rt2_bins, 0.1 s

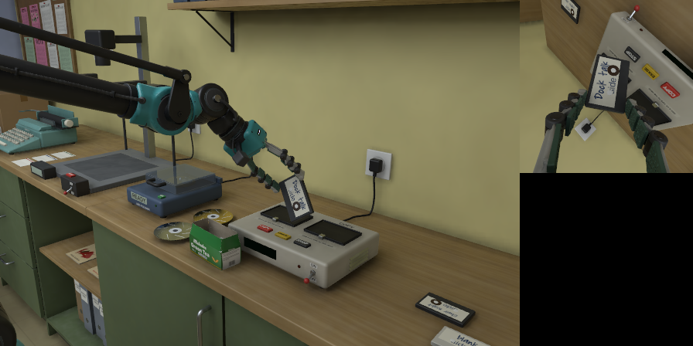R 759 316 225, 68 19 -71, -71 43 -56, 63. Camera 675 -673 555, 2 95 -30, 100 -2 0

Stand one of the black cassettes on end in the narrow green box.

0 106 134 128 147 132 120 129
